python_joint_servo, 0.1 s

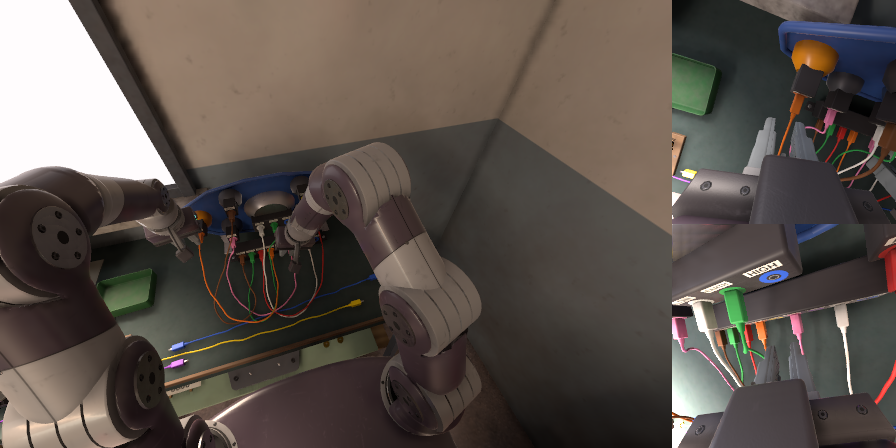R joints -18 23 20 105 52 12 -28, 490 -15 72, 34 28 -90, -1 -95 -30, 17. L joints 2 25 -9 114 -5 30 12, 512 213 175, 35 6 -94, 17 -99 0, 22. Torso joints 642. Base. Camera 18 -22 696, 64 -19 -75, -29 -96 0
right.servo_j([-0.306, 0.396, 0.355, 1.828, 0.904, 0.209, -0.486])
right.gripper.move(0.017)
left.servo_j([0.030, 0.434, -0.161, 1.994, -0.093, 0.520, 0.209])
left.gripper.move(0.022)
torso.move(0.642)
base.move(0.000, 0.000, 0.000)

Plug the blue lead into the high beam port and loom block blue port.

right.servo_j([-0.265, 0.362, 0.254, 1.991, 0.759, 0.178, -0.318])
right.gripper.move(0.024)
left.servo_j([0.021, 0.391, -0.143, 2.054, -0.220, 0.513, 0.489])
left.gripper.move(0.025)
